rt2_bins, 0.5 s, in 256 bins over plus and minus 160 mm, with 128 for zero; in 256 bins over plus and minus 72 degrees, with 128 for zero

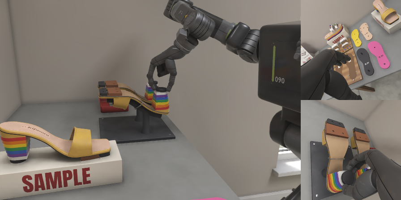R 404 -215 165, 1 -2 -100, 71 -70 2, 33, tips 15 23 125, 24 70 126, 6 71 126, -10 41 57, -22 41 52. L 325 266 315, 0 0 -100, -100 0 0, 96, tips 15 12 123, 21 -106 124, 4 -106 125, -13 -107 122, -28 -104 102. Base. Camera 708 535 343, -32 -91 -27, -94 33 1

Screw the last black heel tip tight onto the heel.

0 128 127 128 128 128 225 138 128 125 128 128 132 128 129 133 127 128 127 133 128 126 133 128 127 128 128 128 128 0 128 128 128 128 128 128 128 128 128 128 128 128 128 128 128 128 128 128
